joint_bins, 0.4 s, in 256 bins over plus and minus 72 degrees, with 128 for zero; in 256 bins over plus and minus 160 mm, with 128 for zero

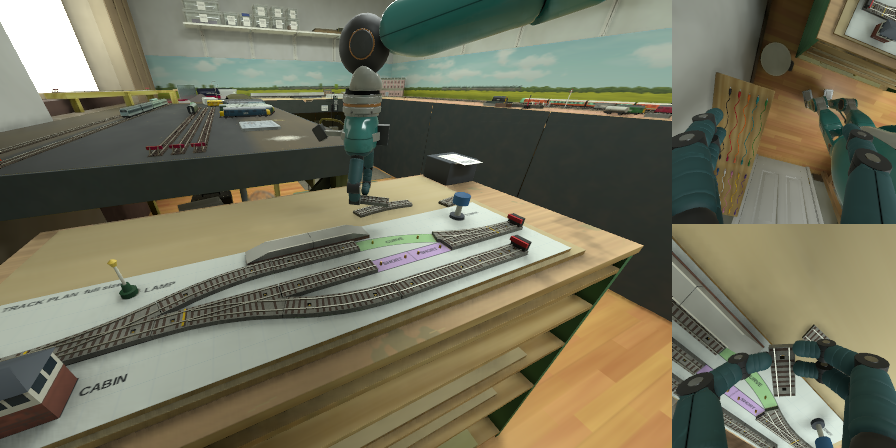R joints 69 80 -69 98 87 -75 91, 458 -386 69, 2 -3 -100, 56 -83 3, 20, tips 0 -21 130, 12 17 131, -12 16 131. L joints 98 115 -60 127 122 -102 124, 272 376 342, 0 0 -100, -9 -100 0, 126, tips 0 75 145, 12 -74 147, -12 -74 147. Torso joints 475. Base. Head -43 30. Camera 173 -62 255, 64 -59 -49, -68 -73 0

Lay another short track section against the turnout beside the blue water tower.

128 128 128 128 128 128 128 11 128 128 128 128 128 128 128 128 128 128 128 128 128 128 128 128 255 128 128 128 128 128 128 128 128 128 128 125 124 122 128 128
